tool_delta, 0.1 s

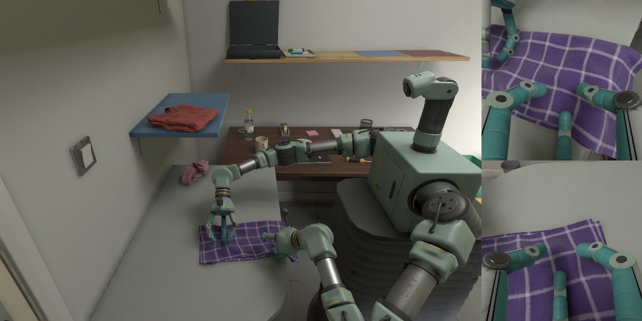R -80 728 743, -1 64 -77, -85 41 34, 42, tips 0 -30 147, 26 15 147, -25 11 146. L 98 728 727, -46 65 60, 66 -20 72, 43, tips 0 30 146, 26 -15 146, -27 -10 146. Base. Camera 1543, -1 48 88, 100 2 0

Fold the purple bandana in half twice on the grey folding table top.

R498498499500500500502t500500500i500500500m499504501 L497502500500501500504t500500500i500500500m496495501 B501500500
